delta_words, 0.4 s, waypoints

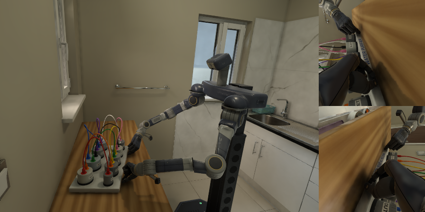R -179 665 1137, -67 72 -19, 27 0 -96, 0, tips 23 41 123, 18 49 122, 6 44 65, -10 42 58, -21 41 52. L -157 664 851, -70 71 -5, 7 0 -100, 0, tips 15 -37 124, 16 -59 126, 6 -43 75, -10 -40 66, -21 -39 59. Base. Camera 1504, 2 26 97, 100 -6 0

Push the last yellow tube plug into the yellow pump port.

R left 32 up 2 cw 1 tipleft 2t494508497i501496499m500501498r500501498l500501499 L left 18 near 6 ccw 1 tipleft 1 open 1t500500500i499501500m500500499r500500500l500499499 B500500500
